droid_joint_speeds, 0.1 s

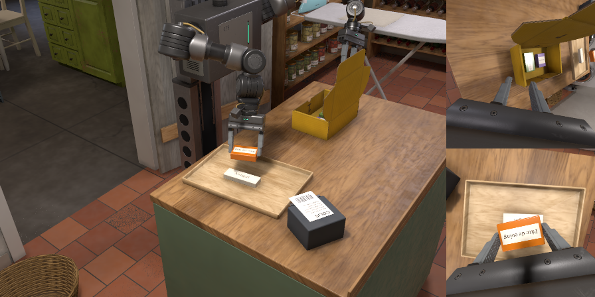R joints 122 45 -130 105 -79 0 28, 532 -453 106, 15 -31 -94, -90 -43 0, 83. L joints 121 52 -113 114 -47 20 -38, 529 223 186, 21 -53 -82, -38 -82 44, 36. Torso joints 684. Base. Camera 1314 -1429 920, -56 63 -54, 76 65 -4

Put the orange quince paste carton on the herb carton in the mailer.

[-0.04, -0.20, 0.20, 0.32, 0.08, -0.08, -0.16, 0.28, 0.00, 0.00, 0.00, 0.00, 0.00, 0.00, 0.00, 0.67, 0.000, 0.000, 0.000, 0.00]
